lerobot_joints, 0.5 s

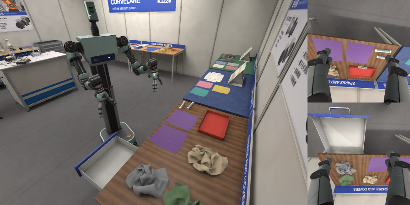R joints 30 -4 90 3 -106 -112, 600 -193 1112, 23 11 -97, -42 91 0, 126, tips 0 -75 146, 12 74 147, -12 74 147. L joints 20 16 104 11 -110 -64, 539 338 1114, 23 11 -97, -42 91 0, 126, tips 0 75 145, 12 -74 147, -12 -74 147. Torso joints 923. Base. Camera 1476 -416 1716, -67 50 -55, 60 80 -2
{"right_j1.pos": 29.7, "right_j2.pos": -3.6, "right_j3.pos": 90.2, "right_j4.pos": 2.9, "right_j5.pos": -106.3, "right_j6.pos": -112.1, "right_grip.pos": 100, "right_thumb_x.pos": 0.0, "right_thumb_y.pos": -74.9, "right_thumb_z.pos": 145.6, "right_index_x.pos": 11.5, "right_index_y.pos": 73.6, "right_index_z.pos": 146.7, "right_middle_x.pos": -11.5, "right_middle_y.pos": 73.6, "right_middle_z.pos": 146.7, "left_j1.pos": 19.8, "left_j2.pos": 16.3, "left_j3.pos": 104.0, "left_j4.pos": 10.5, "left_j5.pos": -109.8, "left_j6.pos": -63.9, "left_grip.pos": 100, "left_thumb_x.pos": 0.0, "left_thumb_y.pos": 75.1, "left_thumb_z.pos": 145.4, "left_index_x.pos": 11.5, "left_index_y.pos": -74.1, "left_index_z.pos": 146.5, "left_middle_x.pos": -11.5, "left_middle_y.pos": -74.1, "left_middle_z.pos": 146.5, "t1.pos": 922.9, "forward.pos": 0.0, "left.pos": 0.0, "turn_left.pos": 0.0}

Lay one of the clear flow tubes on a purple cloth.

{"right_j1.pos": 29.3, "right_j2.pos": -3.6, "right_j3.pos": 91.1, "right_j4.pos": 2.9, "right_j5.pos": -106.7, "right_j6.pos": -112.1, "right_grip.pos": 100, "right_thumb_x.pos": 0.0, "right_thumb_y.pos": -74.9, "right_thumb_z.pos": 145.6, "right_index_x.pos": 11.5, "right_index_y.pos": 73.6, "right_index_z.pos": 146.8, "right_middle_x.pos": -11.5, "right_middle_y.pos": 73.6, "right_middle_z.pos": 146.8, "left_j1.pos": 19.4, "left_j2.pos": 16.5, "left_j3.pos": 104.7, "left_j4.pos": 10.7, "left_j5.pos": -110.1, "left_j6.pos": -63.6, "left_grip.pos": 100, "left_thumb_x.pos": 0.0, "left_thumb_y.pos": 75.2, "left_thumb_z.pos": 145.4, "left_index_x.pos": 11.5, "left_index_y.pos": -74.1, "left_index_z.pos": 146.5, "left_middle_x.pos": -11.5, "left_middle_y.pos": -74.1, "left_middle_z.pos": 146.5, "t1.pos": 922.9, "forward.pos": 108.7, "left.pos": 87.9, "turn_left.pos": 7.4}
